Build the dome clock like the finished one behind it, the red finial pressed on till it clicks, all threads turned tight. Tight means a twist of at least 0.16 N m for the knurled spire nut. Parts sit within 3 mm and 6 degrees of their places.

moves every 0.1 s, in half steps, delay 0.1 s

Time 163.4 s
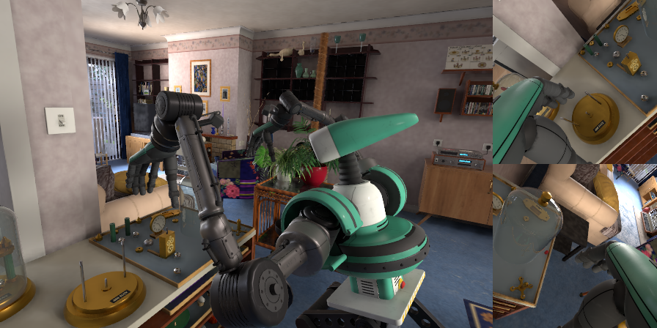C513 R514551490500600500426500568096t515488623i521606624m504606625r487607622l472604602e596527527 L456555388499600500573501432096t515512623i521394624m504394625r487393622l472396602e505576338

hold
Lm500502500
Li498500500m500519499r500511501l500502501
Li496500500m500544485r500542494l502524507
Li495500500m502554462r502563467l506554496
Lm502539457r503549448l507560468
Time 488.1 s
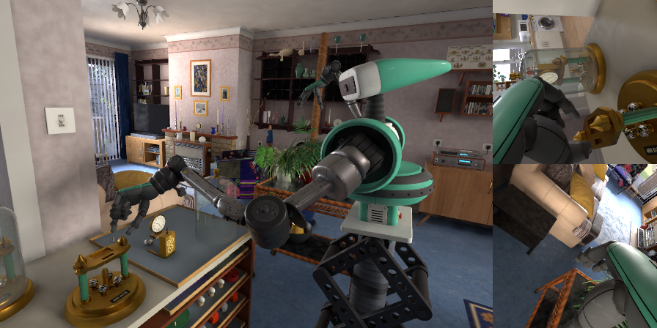C513 R579505601500600500414500551096t515488623i521606624m504606625r487607622l472604602e645528585 L420589414485568429598501481018t515476625i515430626m506457574r490460566l478461560e516569389

L499504504478472502500
L499504504480474501500
L497504503483478500500
L497504503485482500500
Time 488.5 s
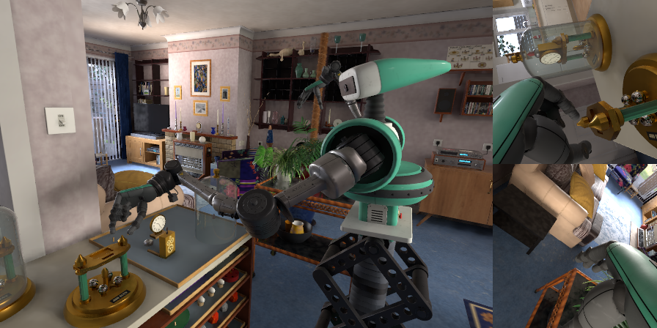C513 R579505601500600500414500551096t515488623i521606624m504606625r487607622l472604602e645528585 L420590414500556417600501501018t515476625i515430626m506457574r490460566l478461560e511570401

L499502502489486500500
L500500500
hold
hold
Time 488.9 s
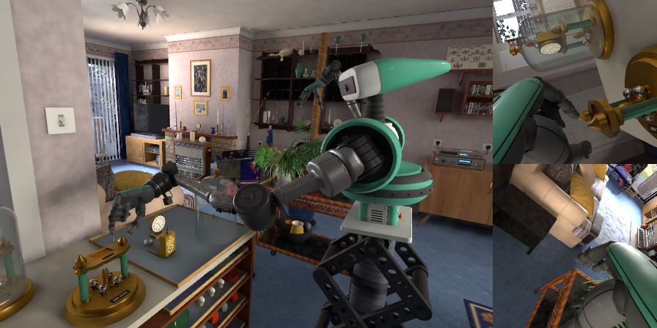C513 R579505601500600500414500551096t515488623i521606624m504606625r487607622l472604602e645528585 L420590414508551414600501510018t515476625i515430626m506457574r490460566l478461560e509568408

hold
hold
L500512500t500499500i500501500
L502526501
L502530501t500499500
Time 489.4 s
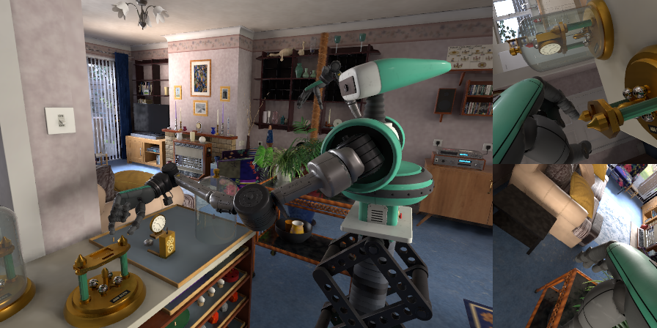C513 R579505601500600500414500551096t515488623i521606624m504606625r487607622l472604602e645528585 L420591414507551414600501509018t515476625i515430626m506457574r490460566l478461560e509569408

L500526500
L500520500
L500514500
L500508500
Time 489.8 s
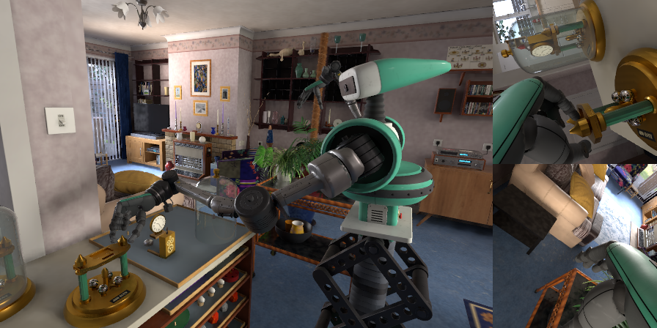C513 R579505601500600500414500551096t515488623i521606624m504606625r487607622l472604602e645528585 L420597414507551414600501509017t515475625i516431626m506457574r490460566l478461560e510570409

hold
hold
Lt500496500i500503500
Lt500494500i500509500
Lt500494500i500506500
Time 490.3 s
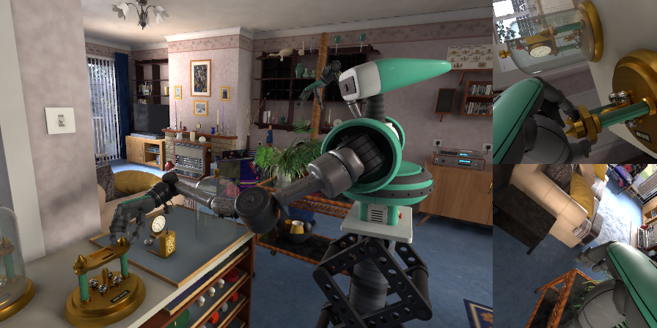C513 R579505601500600500414500551096t515488623i521606624m504606625r487607622l472604602e645528585 L420598414507551414600501509015t515474625i516432626m506457574r490460566l478461560e510571409

Lt500495500i500506500
Lt500498499i500504499
Lt501485495i502517494m500500498r500500499l501500498
Lt502472489i505529487m500500497r500500497l501500497
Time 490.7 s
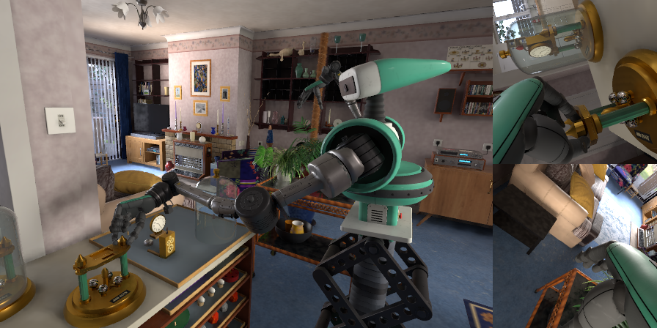C513 R579505601500600500414500551096t515488623i521606624m504606625r487607622l472604602e645528585 L420598414507551414600501509009t515470625i515436626m506457574r490460566l478461560e510571409

Lt504464483i507537481m500500497
Lm500500497r500500497l501500497
Lm500500497r500500497
Lt504467484m500500497l500500498
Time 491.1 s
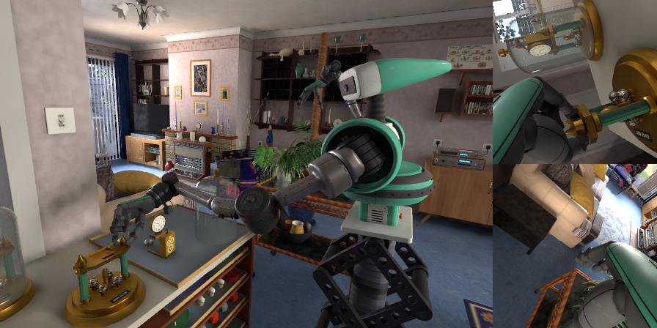C513 R579505601500600500414500550096t515488623i521606624m504606625r487607622l472604602e644528585 L420598413508551414600501510004t516467624i516439625m507456570r490460562l479461556e510571409

Lm500500497r500500497l500500498
hold
Lm500500497r500499497l500499498
hold
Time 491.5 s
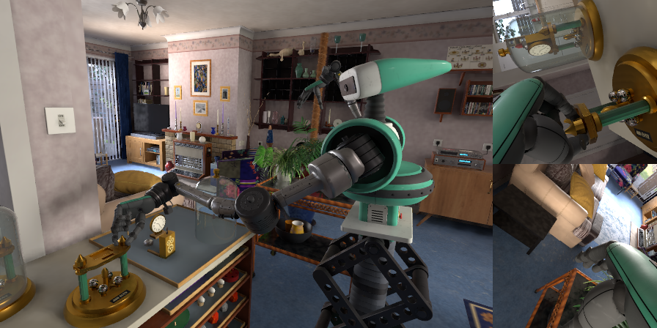C513 R579505601500600500414500550096t515488623i521606624m504606625r487607622l472604602e644528585 L420598413508551414599501510004t516467624i516439625m507456567r490460559l479461554e510571409

L500498506500502500500t503469485i506534482m500500497l500499498
L500498506500508500500
L500498506500514500500t503469486i506534483m500499498r499499499l500499499
L502498505500522500500
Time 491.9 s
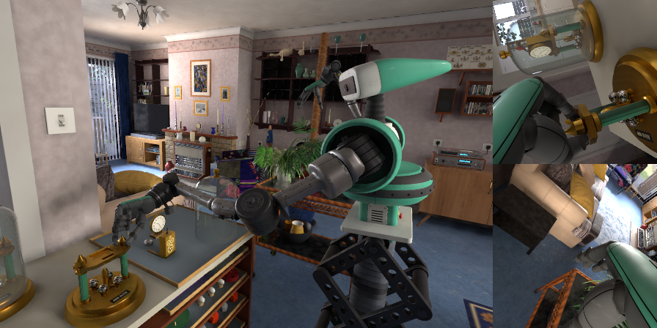C513 R579505601500600500414500550096t515488623i521606624m504606625r487607622l472604602e645528585 L420598413505551414600501507005t516467623i516439625m507456564r490459557l479459552e510571408

L504498506500530500500t504468485i507535482r500499499l500499499
L504498506500536500500e519498434
L504498506500538500500t503469486i507534483r500498499
L504498506500538500500
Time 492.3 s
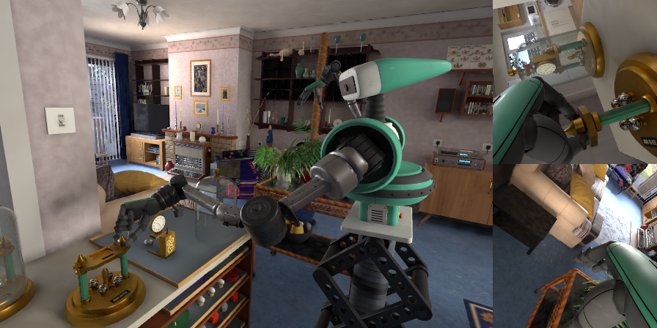C513 R579505601500600500414500550096t515488623i521606624m504606625r487607622l472604602e645528585 L420598413487550415599501485005t516467624i515439625m507455563r490458556l478458551e514572397

L504498506500540500500
L504496506500538500500t502470487i506533484
L505496504502536501500t502471488
L504498506502532501500i506532484
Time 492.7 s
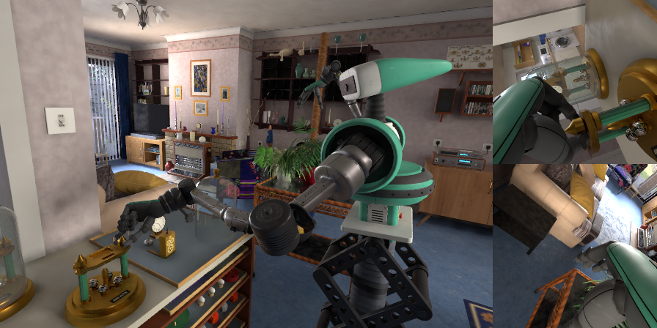C513 R579505601500600500414500551096t515488623i521606624m504606625r487607622l472604602e645528585 L420598413465550421592501460006t517467624i516438626m507455563r490457556l478458551e519569383

L504498506500526500500t501472488
L502498505500516500500t501473489i506531485
L500498504
Lt501472488i507533484
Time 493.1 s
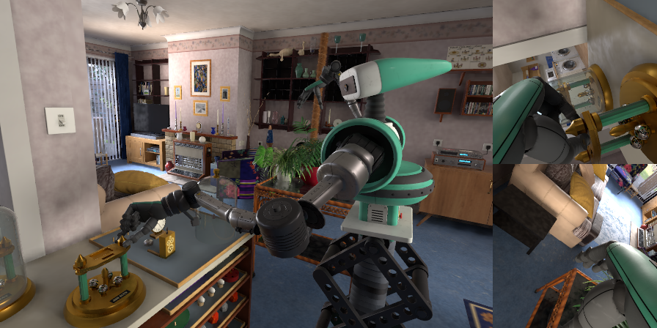C513 R579505601500600500414500551096t515488623i521606624m504606625r487607622l472604602e645528585 L421598414454550427585501447006t517467624i515438626m507455563r490457556l478458551e522566376

hold
Lt500478492i505526489
Lt500492498i502509497
Lt500501500i500499500
Lt500501500i500499500
Lt500501500i500498500
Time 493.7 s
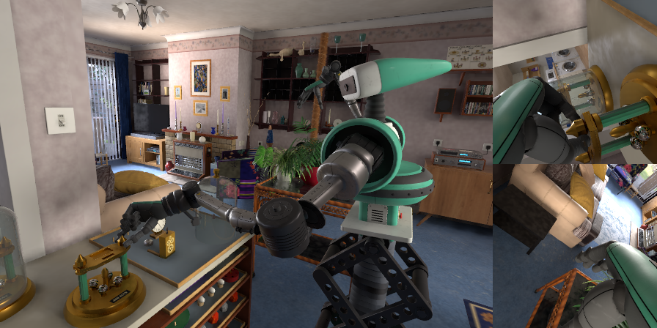C513 R579505601500600500414500551096t515488623i521606624m504606625r487607622l472604602e645528585 L421598414453550427584501446009t517470624i515436626m507455563r490457556l478458551e522565375

Lt500501500
Lt500504500i500495500m500500502r500501501l500501501
Lt499504500i500496500r500501502
Lm500501507r500502506l501502505
Lt499500500i500500499m500502508r500501504l501501504
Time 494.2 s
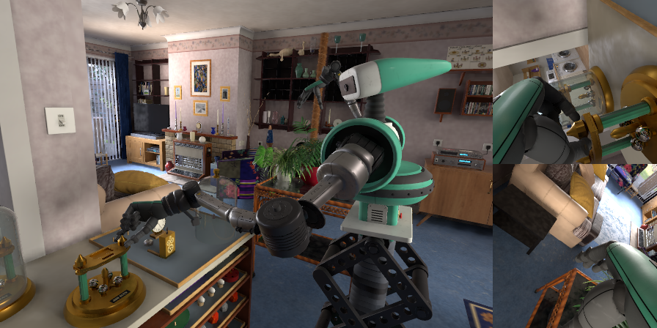C513 R579505601500600500414500551096t515488623i521606624m504606625r487607622l472604602e645528585 L421597414453550428584501446016t517474624i515432626m507455564r490458557l478459551e522565375

L500500500500498500500m500502505r500503504l501502504
L498500499500486500500t499499500m500501503r500501505l500501504
L496502500500474500500m500500502l500500504
L496502505500468500500r500499503
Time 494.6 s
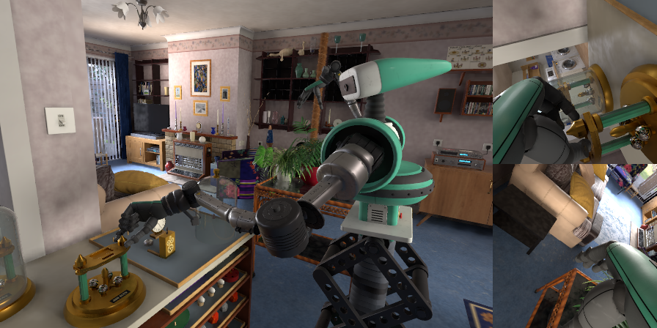C513 R579505601500600500414500551096t515488623i521606624m504606625r487607622l472604602e645528585 L420597414456550426586501450015t516474624i515432625m507458571r490461563l479461557e522567377

L496500505500464500500
L497498503500462500500m499499501
L495500502500464500500
L495500502500464500500m500499501
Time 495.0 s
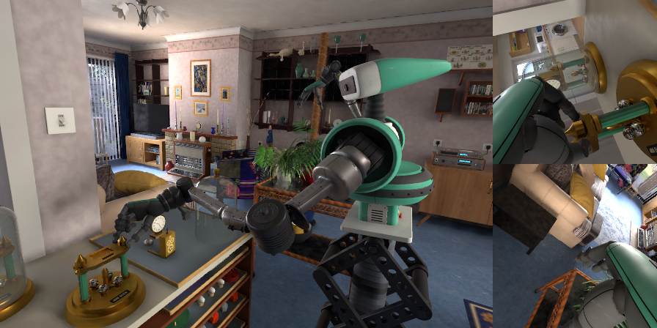C513 R579505601500600500414500551096t515488623i521606624m504606625r487607622l472604602e645528585 L420598414477551417597501474015t515474624i515432625m507457573r490460566l478461559e517572390

L496500500500464500500
L496498500500466500500
L497498501498470499500
L499500502500482500500
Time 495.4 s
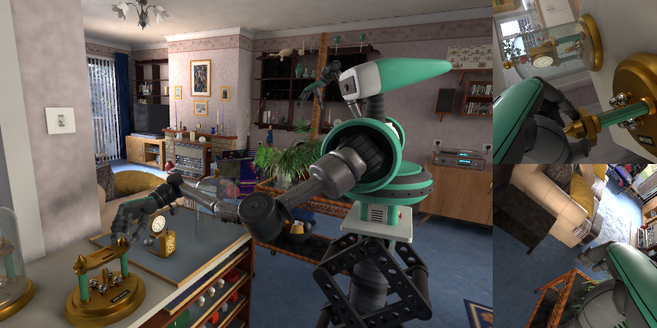C513 R579505601500600500414500551096t515488623i521606624m504606625r487607622l472604602e645528585 L420598414500551414600501501015t515474624i515432625m507457574r490460566l478461559e512572405

L499500502500494500500
hold
Lt500497500i500501500
Lt500495500i500507500
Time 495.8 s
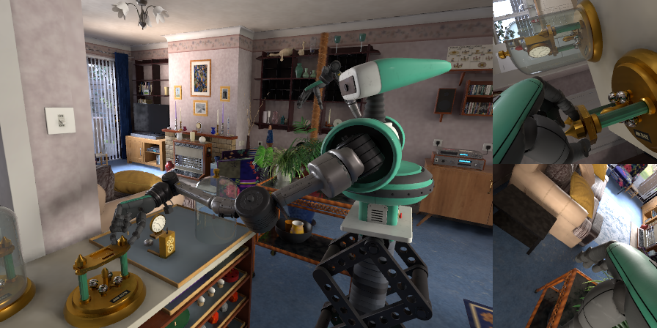C513 R579505601500600500414500551096t515488623i521606624m504606625r487607622l472604602e645528585 L420598414508551414600501510015t515474624i515432625m507457574r490460566l478461559e510571410

Li501510500
Lt500496500i500504500
Lt500494498i500505498
Lt502480493i503519493m500500498r500500498l501500498
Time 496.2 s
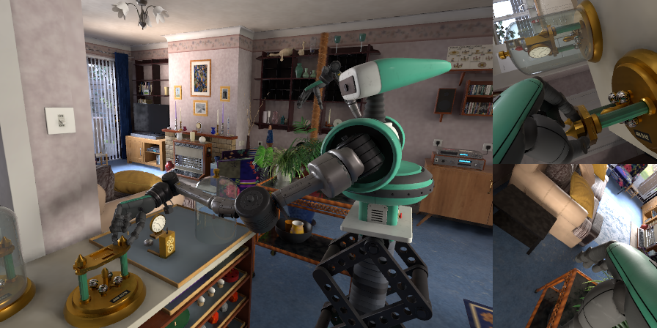C513 R579505601500600500414500551096t515488623i521606624m504606625r487607622l472604602e645528585 L420598414508551414600501509010t515470625i515436626m507456574r490460566l478461559e510571410

Lt504468486i506531486m500500497r500500497
Lt504466484i507533483m500500497l501500497
Lt504466484i507534483m500500497r500500497
Lm500500497r500500497l500500498
L499498502m500500497r500500497l500500498
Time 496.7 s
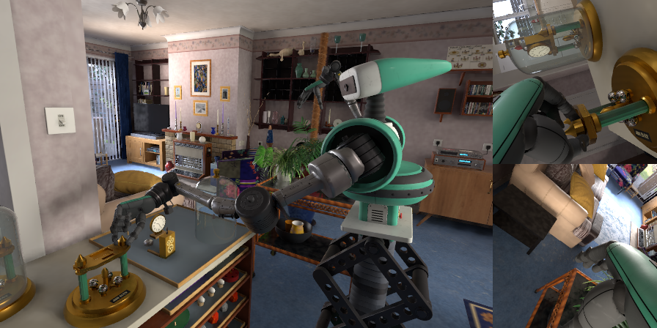C513 R579505601500600500414500550096t515488623i521606624m504606625r487607622l472604602e645528585 L420598414508551414600501509006t515468624i515438625m507456571r490460563l479461556e510571409

Lm500500497r500500497l500500498
hold
Lm500500497r500499497l500499498
hold
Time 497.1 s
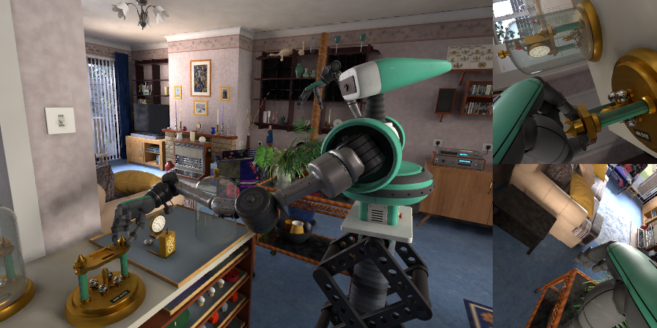C513 R579505601500600500414500551096t515488623i521606624m504606625r487607622l472604602e645528585 L420598414508551414600501509006t515468624i515438625m507456567r491460559l479461554e510571409

Lm500500497l500499498
L499498502499506502500m500499498r499499499
L501498503499512502500
L502496501500522500500
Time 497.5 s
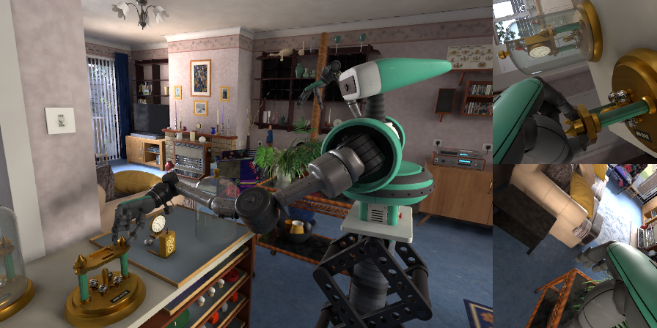C513 R579505601500600500414500551096t515488623i521606624m504606625r487607622l472604602e645528585 L420598414506551414600501508006t515468624i515438625m507456564r490459557l478459552e510571408

L504496501500530500500m500500499r500499499l500499499
L505496504500534500500e517500434
L505496504500536500500
L505496504500538500500
